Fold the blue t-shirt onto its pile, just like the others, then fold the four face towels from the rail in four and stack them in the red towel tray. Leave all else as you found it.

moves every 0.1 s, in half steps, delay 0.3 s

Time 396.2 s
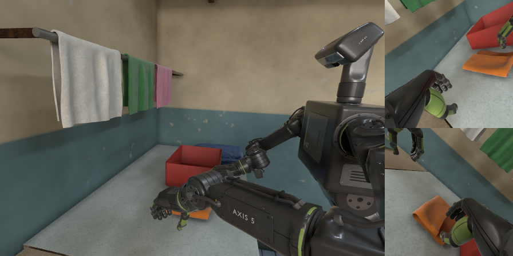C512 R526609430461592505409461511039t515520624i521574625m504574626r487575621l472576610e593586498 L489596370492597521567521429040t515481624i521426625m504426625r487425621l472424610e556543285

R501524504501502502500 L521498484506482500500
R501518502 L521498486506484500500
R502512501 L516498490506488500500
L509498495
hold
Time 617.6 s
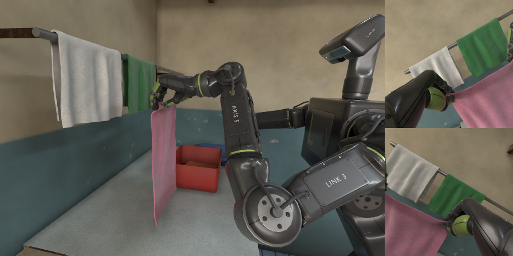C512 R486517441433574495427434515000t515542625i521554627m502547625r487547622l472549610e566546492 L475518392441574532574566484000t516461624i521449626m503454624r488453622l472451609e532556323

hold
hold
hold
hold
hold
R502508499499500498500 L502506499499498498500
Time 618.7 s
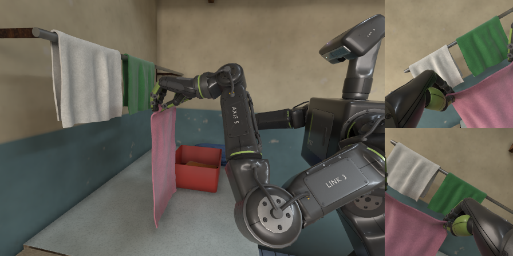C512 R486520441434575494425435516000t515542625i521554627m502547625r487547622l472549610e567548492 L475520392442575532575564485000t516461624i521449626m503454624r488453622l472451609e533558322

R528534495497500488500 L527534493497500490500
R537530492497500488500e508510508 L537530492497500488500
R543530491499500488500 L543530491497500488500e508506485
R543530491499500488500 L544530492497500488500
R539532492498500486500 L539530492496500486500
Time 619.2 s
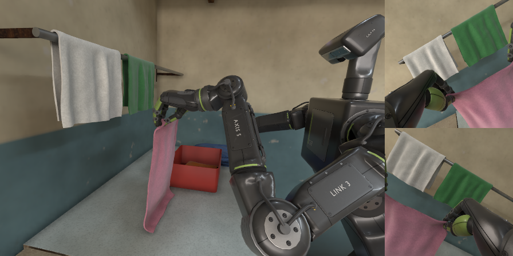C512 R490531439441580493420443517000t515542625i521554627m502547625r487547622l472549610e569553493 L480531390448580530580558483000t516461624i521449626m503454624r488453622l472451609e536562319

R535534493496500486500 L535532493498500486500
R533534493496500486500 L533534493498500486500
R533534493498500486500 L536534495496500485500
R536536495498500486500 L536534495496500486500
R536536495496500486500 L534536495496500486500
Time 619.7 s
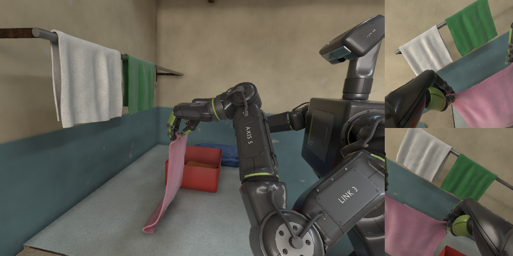C512 R501541437450586491414453519000t515542625i521554627m502547625r487547622l472549610e571557493 L490541388458586528586548482000t516461624i521449626m503454624r488453622l472451609e539565316

R533536493496500485500 L534536495496500486500
R531536494498500484500 L531536494496500485500
R529536494498500484500 L529536494496500485500
R529538494496500485500 L529536494496500485500
R529538494495500483500 L531538494497500482500
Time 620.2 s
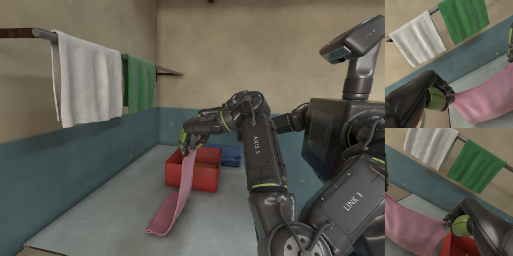C512 R510551435462592488408465520000t515542625i521554627m502547625r487547622l472549610e574562493 L500551386470592526592535481000t516461624i521449626m503454624r488453622l472451609e542569314

R531538494497500482500e509510502 L531538494497500482500
R529538494496500485500 L529538494496500485500
R528540495495500483500 L528538495496500485500e509498481
R528540495497500482500 L528540497495502483500e507490473
R528538495498500484500 L528538495495500483500m502508496e509496481
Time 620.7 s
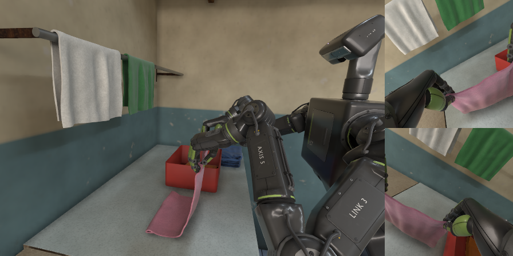C512 R518562433477596486404480521000t515542625i521554627m502547625r487547622l472549610e577566493 L508562384484596523596520481000t516460624i521449626m503454624r488453622l472451609e546573312

R526536495496500485500 L526536495498500484500
R524534496496500486500 L522532496498500486500m501509495
R518526497497500490500 L518524497497500490500
R512518499498500492500 L514518498498500492500
R508508500 L508508500
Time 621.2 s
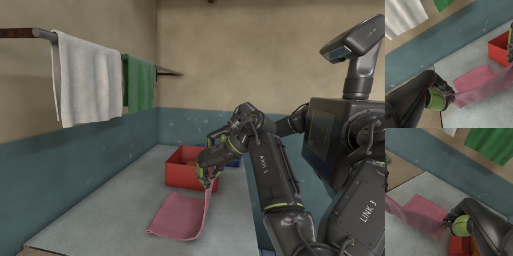C512 R525574431492598482402496521000t515542625i521554627m502547625r487547622l472549610e580571493 L515574383499598520598505480000t518460624i522449626m507453625r488453622l472451609e549574308

hold
hold
hold
hold
hold
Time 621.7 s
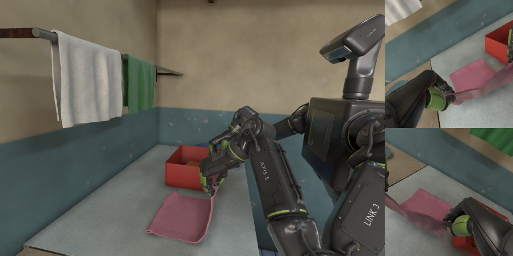C512 R528577431496598481402500521000t515542625i521554627m502547625r487547622l472549610e581573492 L517577383504598519598500480000t518460624i522449626m506453625r488453622l472451609e550575307

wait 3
B507500500
B519500500
B530500500
B533500500
B527500500
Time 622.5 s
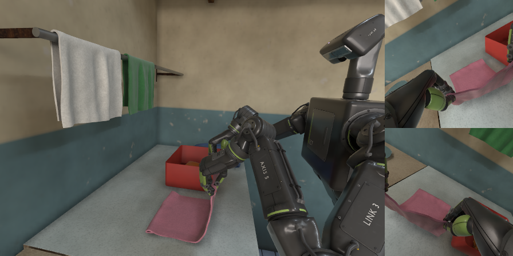C512 R526577431495598481402499521000t515542625i521554627m502547625r487547622l472549610e578573493 L515576383503598519598501480000t518460624i522449626m506453625r488453622l472451609e547575308

B514500500
hold
hold
hold
hold
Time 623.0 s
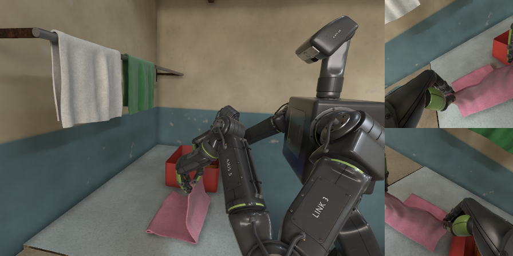C512 R512578435496598481402501521000t515542625i521554627m502547625r487547622l472549610e567573496 L502578387504598519598499480000t518460624i522449626m506453625r488453622l472451609e536575311

hold
hold
hold
hold
hold
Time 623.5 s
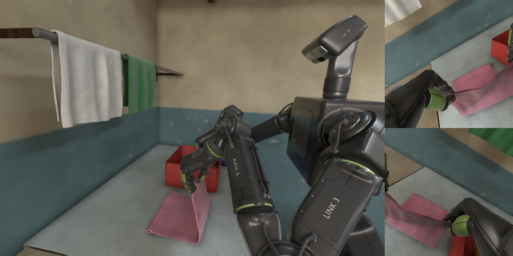C512 R513578435496598481402500521000t515542625i521554627m502547625r487547622l472549610e567573496 L503577386504598519598500480000t518460624i522449626m506453625r488453622l472451609e537575311

hold
hold
hold
hold
hold
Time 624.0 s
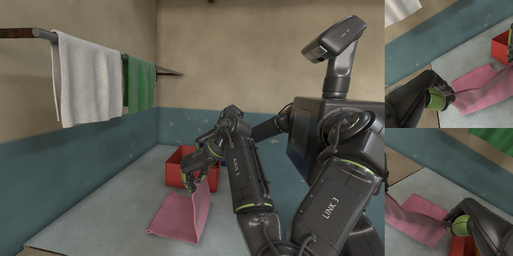C512 R514577434496598481402500521000t515542625i521554627m502547625r487547622l472549610e567573496 L503577386504598519598500480000t518460624i522449626m506453625r488453622l472451609e537575311

hold
hold
hold
hold
hold
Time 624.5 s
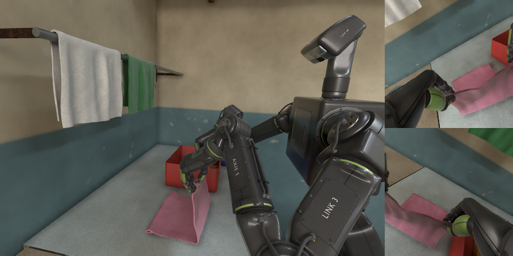C512 R514577434496598481402500521000t515542625i521554627m502547625r487547622l472549610e567573496 L503577386504598519598500480000t518460624i522449626m506453625r488453622l472451609e537575311

hold
R497502503499500498500 L497502503499500498500
R489508505499500496500 L489508505
R483516507498500494500 L483514507499502496500
R477520508498500494500 L477520506498502492500
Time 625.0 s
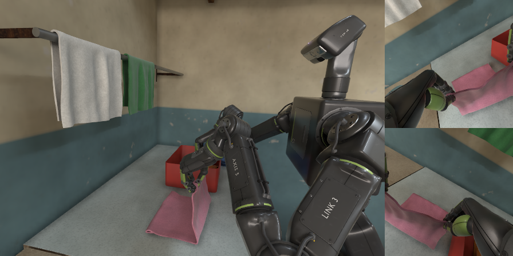C512 R513577435496598481402501521000t515542625i521554627m502547625r487547622l472549610e567573496 L503577386505598519598499480000t518460624i522449626m506453625r488453622l472451609e536575311

R473524509498500492500 L471524508498500492500
R472528510498502492500 L470528510498500492500
R472528510500502492500 L470530510498502492500
R472528510500500492500 L472530510498502492500
R472530510498500492500 L471528508498500492500
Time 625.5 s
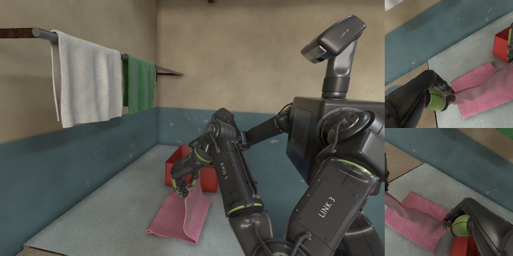C512 R506584437503598479403508521000t515542625i521554627m502547625r487547622l472549610e568574496 L496584388511598517597493479000t518460624i522449626m506453625r488453622l472451609e536576313

R473530509498502492500 L471530508498500492500
R473530509498502492500 L472530510500500492500
R472530510498500494500 L471532508498500494500
R472532510498500494500 L471532508498500494500
R473532509498500494500 L473532509498500494500
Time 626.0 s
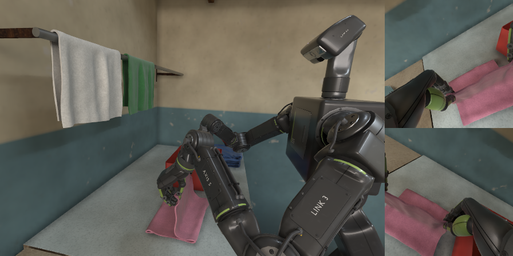C512 R498593439511597478404516522000t515542625i521554627m502547625r487547622l472549610e567574493 L487593390520597515596484478000t518460624i522449626m506453625r488453622l472451609e534577317

R475532509498502494500 L475532507498500494500
R477534508498502494500 L475532507498500494500
R479536508498500494500 L477534506498500494500
R481536507498500494500 L481536505498500494500
R481536507498500494500 L483538505498500494500
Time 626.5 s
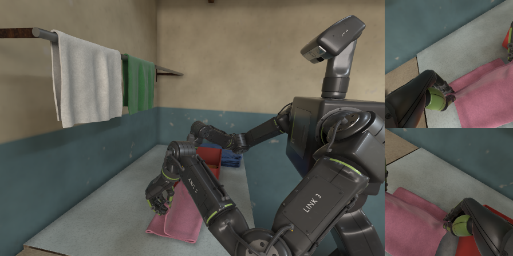C512 R491602441517596477405523522000t515542625i521554627m502547625r487547622l472549610e565575491 L479602392526596513595478478000t518460624i522449626m506453625r488453622l472451609e533578322

R483538507498500494500 L483538505498500494500
R485536504498500494500 L487536506498500494500
R489532505499502496500 L489532505499500496500
R493524504499502498500 L492524502499500496500
R496518501499500498500 L496516501
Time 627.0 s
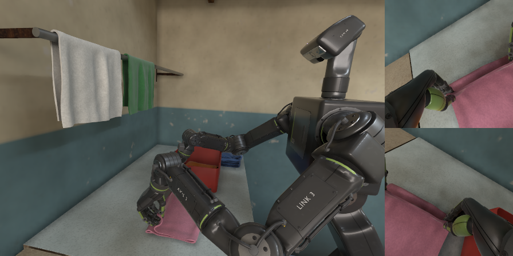C512 R485613443524594475407529521000t515542625i521554627m502547625r487547622l472549610e563576487 L474613394532594512593471478000t518460624i522449626m506453625r488453622l472451609e532579327

hold
R502500501 L502502499
R502498501
hold
hold
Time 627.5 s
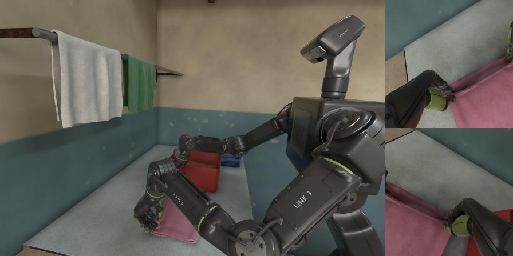C512 R484617443525593475407531522000t515542625i521554627m502547625r487547622l472549610e563576485 L472617394534593512593469478000t518460624i522449626m506453625r488453622l472451609e532579329

hold
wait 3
R500502500501500504500t504533483i498480491m503493496r500502500l500502500 L500500500501500504500t502470485i497520491m499507496r499497500l500498500
R498504501503500510500t502513493i499496497m501504498r500507500l498509501 L498504501503500510500t499488494i499501499m499495499r499493500l499492501
R499504502503500512500t500489499i500511499m501519500r499517500l498520501 L498504501503500512500t498509500i499488501m499483501r499481502l499481501
R499504502501500510500t499480500i500516499m500522500r500519500l500518500 L499504502503500512500t497518501i499483500m500480501r500479501l499480500
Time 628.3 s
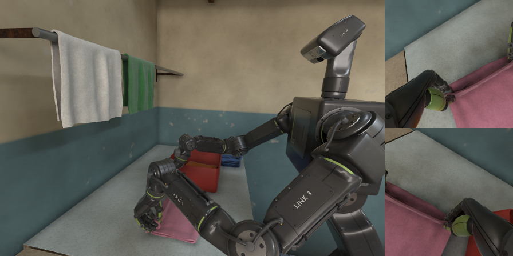C512 R484617443525594475407530522000t515542625i521554627m502547625r487547622l472549610e563576485 L472617394533594512593470478000t518460624i522449626m506453625r488453622l472451609e532579328

R496502501501500510500t499476501i499516499m501520501r501513500l501512499 L497502503503500512500t497522502i499482499m500483501r501486500l501486499
R497500503503500512500i499512498m501514500r501510500l501506499 L497500503503500512500t499514501i500488498m500483500r501492499l501493499
R497498503503500512500t500496500i499507498m501509500l501505499 L494498502503500510500t500504500i500496499m500492500r500496499l501496499
R494498502503500512500i499503499e504500507 L494498502503500510500t500499500i500501500m500497501
R494498502503500512500i499500500m500502500 L494498502503500512500t500498500m500501500
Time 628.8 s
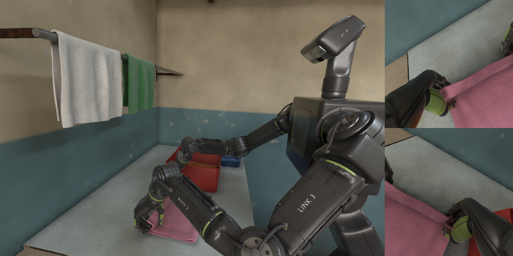C512 R482619444515596477405520522033t515523624i521572626m504571625r488567622l472570610e566579487 L471619394523596514595480477031t515477625i521429626m504433625r488432622l472429610e535582326

R495498503503500512500t500501500m500499500 L494498502503498512500i500501500m500501500
R494498502501500512500i500497501m500498500 L492498502503498512500m500501500
R490498503501500512500i500496501m500497501 L491498505501500512500
R489498505503500510500i500496501 L489498505501500512500
R487498506503500510500i500496500m500498500 L487496506503500512500
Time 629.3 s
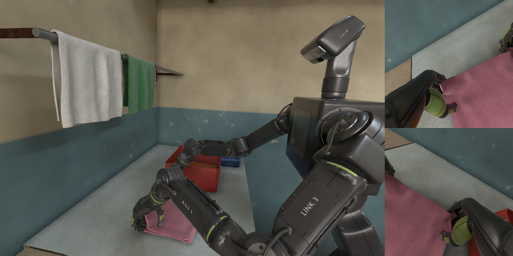C512 R479619444503598479403508522039t515522624i521576624m504576625r488572622l473574609e568580488 L468619395512598517597492478034t515478625i521429625m504428625r487428622l472426609e537583325

R485496504503500512500i500497500m500498500 L486498504503500512500
R485496506503500512500t500501500i500499500m500499500r500496500l500496500 L486496504503500510500
Rt500505500i500498500m500499500r500495500l500495500 L493496504502500506500
Rt501509498i500496499m500498499l500495500
R502498499t500506499i500497500r500497500l500497500 L500498500
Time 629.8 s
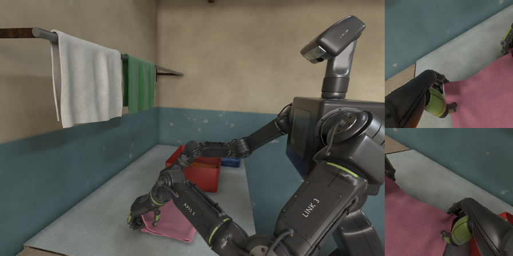C512 R475619445495598482403499522035t515522624i521571625m504572625r488572622l473574609e568580488 L464619396503598519597501477034t515478625i521429625m504429625r487428622l472426609e538584325

Rm500498500r500497500l500497500
R502498499t500499500
Rt500498501l500498500
Rm500499500r500499500
R502496501l500499500 L502496501
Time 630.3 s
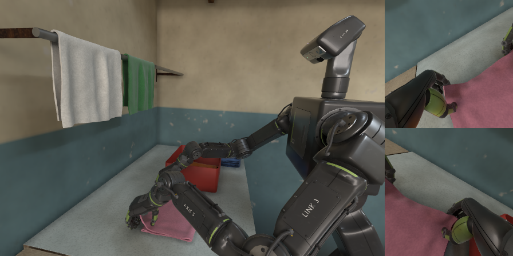C512 R474619446493598482403497522025t515529623i521568625m504570625r488565622l473567609e568580488 L463619396502598519597503477034t515478625i521429625m504429625r487428622l472426609e538584325

R502484501r500499500l500499500 L502486501
R502472499501502502500m500499500r500499500l500499500 L500472500
R504458499l500499500 L499458498
R506452498500498500500t500495500i500503500m500503500r500508500l500508500 L498452501501502502500
R508456498500490500500 L499458502499508502500
R508466498502482501500i500503500 L499470504496518501500e482476494
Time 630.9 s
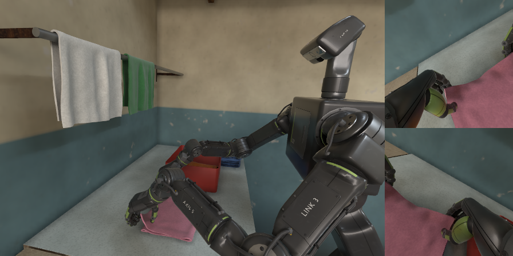C512 R474614446492598482403496523026t515527624i521568625m504568625r488563622l473565609e568579489 L462614396501598519597503477034t515478625i521429625m504429625r487428622l472426609e536583325

R511474495504476499500 L500478506494524502500
R514478492504472499500 L498482507495528503500
R520480490504470499500 L500486508495528503500
R524482487502470499500 L503486510495528503500
R527482485502470499500 L504486514495530503500
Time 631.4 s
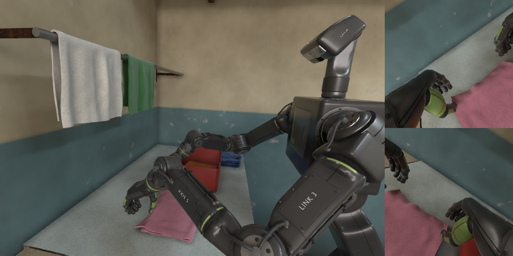C512 R477605444495599484400496506034t515522624i521571625m504571625r488572622l473573609e567575493 L461606398502599516592504461034t515478625i521429625m504429625r487428622l472426609e532577324

R529484484504468499500 L502488516494530502500
R532486481504468499500 L503488520494528502500
R536488480504470499500 L505490519495528503500
R540490479504470499500e504490515 L505492519495528503500
R541492477502470499500e504490514 L506492521497528503500
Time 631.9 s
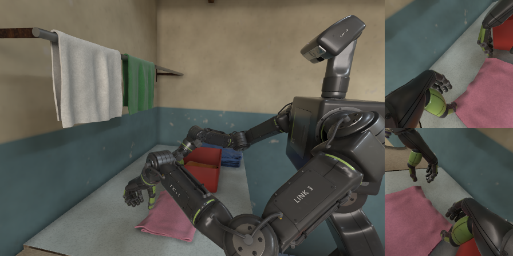C512 R484601440500599486403497476034t515522624i521571625m504571625r488572622l473573609e568572497 L462604401504600509578503437034t515478625i521429625m504429625r487428622l472426609e528573326

R541494477502472499500 L508494521496526501500
R539494477502476499500 L505494519494524502500
R532496481501482498500 L507496517496518501500
R523498486501486498500 L506498513499512502500
R514498492 L503498505
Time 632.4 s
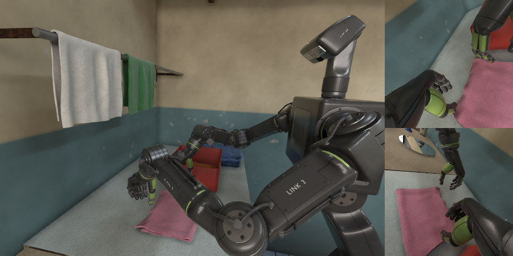C512 R495600434504599490413498451034t515522624i521571625m504571625r488572622l473573609e570571500 L462602406503600503559501420034t515478625i521429625m504429625r487428622l472426609e524570330

R506498498500498500500 L502498499500502500500
hold
hold
R505498495500496500500t500494500i500506500m500506500r500507500l500507500 L503498503501504502500
R505498488500490500500t500482500i500518500m500517500r500517500l500518499 L504498507499508502500
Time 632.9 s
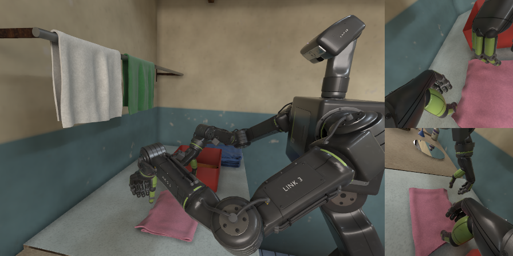C512 R498600433505599491416500446034t515522624i521571625m504571625r488572622l473573609e570571500 L463602408503600502555500416034t515478625i521429625m504429625r487428622l472426609e524569332

R506498482502484501500t500481500i500519500m500518500l500519498 L507498511499514502500
R508500477502480501500t500486500m500514500r500513499 L507496512499518502500
R509502473501476502500m500506500 L506498515499520502500
R509504471501472502500l500500501 L506498515499522504500
R507504473502472501500 L508500514499524504500
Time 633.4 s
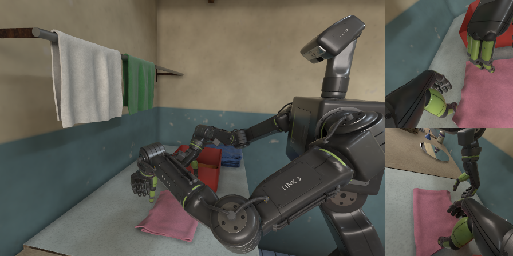C512 R499600429506600493422500437071t515504624i521590625m504590625r488589622l473593608e568570499 L464603410501600501546500411034t515478625i521429625m504429625r487428622l472426609e523569333

R507506473502472501500l500499500 L508500514499524504500
R507508471501472502500 L508500514499524504500
R507508473501474502500l499502499 L507502512499522504500
R505512474501474502500 L507502512499522504500
R503518472501474502500 L507504512499522504500
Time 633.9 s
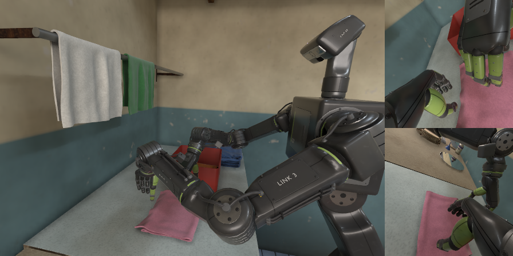C512 R500602422506600496442500419075t515502624i521592625m504592625r488592621l473590609e564570494 L465603414498600500525500403034t515478625i521429625m504429625r487428622l472426609e521567338

R503524472501474502500 L509508512499522502500
R503530474503476503500 L513512509501522502500
R505536480503480503500 L510514508501520504500
R507536488501484504500 L508514506501516504500
R509534495501490502500 L505512505499510502500
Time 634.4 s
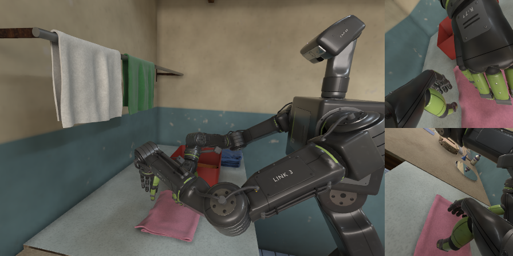C512 R501609414505600499463500407075t515502624i521592625m504592625r488592621l473590609e560571488 L466606417495600500504500400034t515478625i521429625m504429625r487428622l472426609e521567342

R510530497 L505510503
R508522498 L502506501500500500500
R506516500 L502504501
hold
L504500499
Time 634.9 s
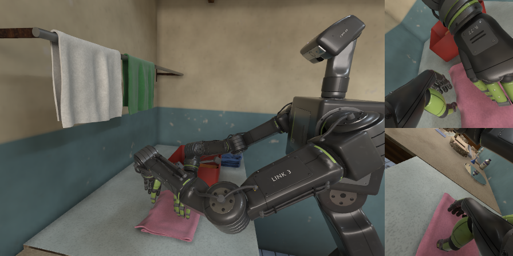C512 R502618412504600500471501404075t515502624i521592625m504592625r488592621l473590609e562574486 L467609418493600500496500400034t515478625i521429625m504429625r487428622l472426609e521568344

R502498499
hold
hold
R504498499
R508498498
R512498499
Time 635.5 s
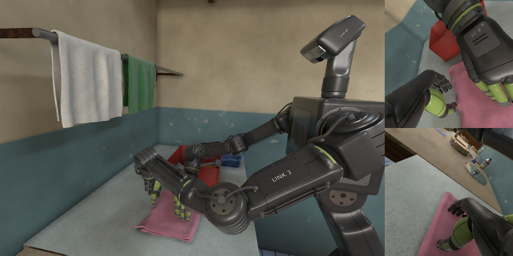C512 R502619412503600500471501404075t515502624i521592625m504592625r488592621l473590609e562575486 L467610418493600500497500400034t515478625i521429625m504429625r487428622l472426609e521568344

R514498498
R516498498498500501500
R516498498
R516498498
R517498495
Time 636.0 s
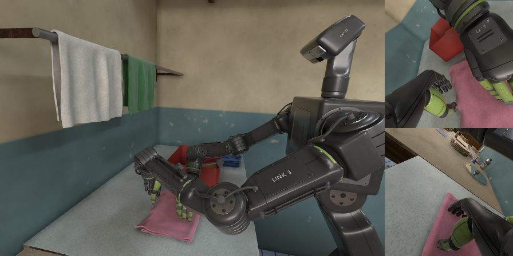C512 R505619412503600499471500404075t515502624i521592625m504592625r488592621l473590609e563576487 L467610418493600500497500400034t515478625i521429625m504429625r487428622l472426609e521568344

R517498495
R517498495
R515498496
R514498496
R512498499
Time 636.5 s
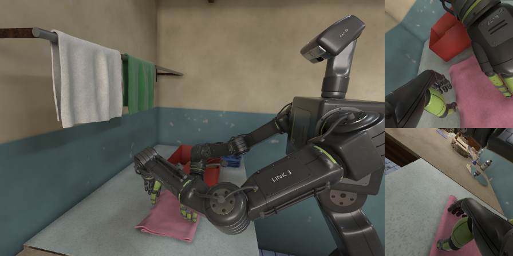C512 R509619411503600499471500404075t515502624i521592625m504592625r488592621l473590609e565577488 L467610418493600500497500400034t515478625i521429625m504429625r487428622l472426609e521568344

R510498499
hold
hold
hold
R502494499501500502500t500512500i500488500m500488500r500487500l499489500
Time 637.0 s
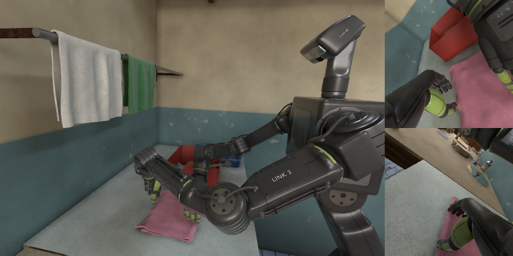C512 R511619410503600499471500404075t515502624i521592625m504592625r488592621l473590609e566578489 L467610418493600500497500400034t515478625i521429625m504429625r487428622l472426609e521568344

R502488499
R500484500501502504500t500511500i500489500m500488500r500488500l500490500
R499482498502502506500t500510500i500489500m500489500r500490500l500497500
R495486497501502504500t500510500i500495500m500495500r500495500l500495500
R491494498t500503500i500495500m500495500r500495500l500496500
R483498498t500503500
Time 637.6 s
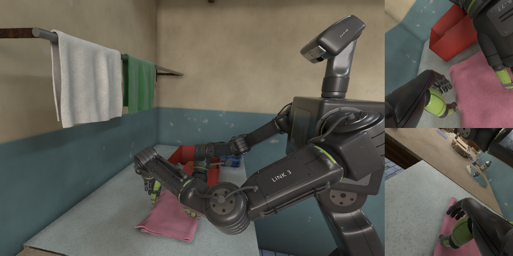C512 R511616410500600499470500405046t515515625i521577626m504577625r488577621l473578609e566577489 L467610418493600500497500400034t515478625i521429625m504429625r487428622l472426609e521568344

R477498500i500497500
R475498500t501510498i500494499m500497499
R477500500501500502500t500504500i500498500m500499500
R486500502t500499500i500501500
R494502502
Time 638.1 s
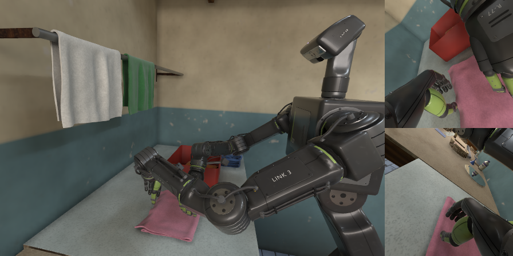C512 R506616410500600500469500405032t515523624i521570625m504571625r488572621l473574609e563576487 L467610418493600500497500400034t515478625i521429625m504429625r487428622l472426609e521568344

R498508501m500501500
R502514499
R502514499
R502510499
hold
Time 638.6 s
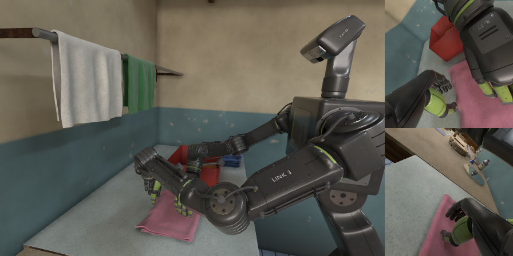C512 R503618410500600500469500405034t515522624i521571625m504571625r488572621l473574609e563576485 L467610418493600500497500400034t515478625i521429625m504429625r487428622l472426609e521568344

hold
hold
R502502501
R502506501502500499500
R502506499
hold
